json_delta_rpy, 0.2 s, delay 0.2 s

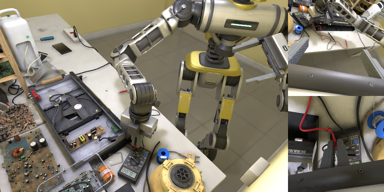R 490 -321 49, 14 -3 -99, 30 95 1, 7. L 333 -28 316, 10 -90 -43, -90 -27 36, 110. Camera 863 -265 610, -74 -8 -67, -15 99 5

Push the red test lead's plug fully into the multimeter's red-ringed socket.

{"right": {"position": {"x": 0.9, "y": -0.4, "z": -7.2}, "grip": 0.00}}
